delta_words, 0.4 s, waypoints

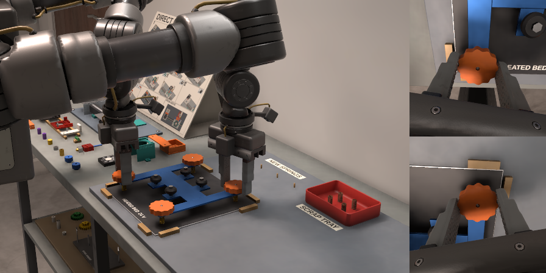R 60 542 1150, 0 100 0, 74 0 -67, 46. L -174 542 1204, 0 100 0, 35 0 -94, 46. Camera 1456, 0 36 93, 100 1 0

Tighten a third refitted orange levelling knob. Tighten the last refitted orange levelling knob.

R left 1 up 1 away 1 tipaway 0 open 15 L up 1 tipaway 0 open 11
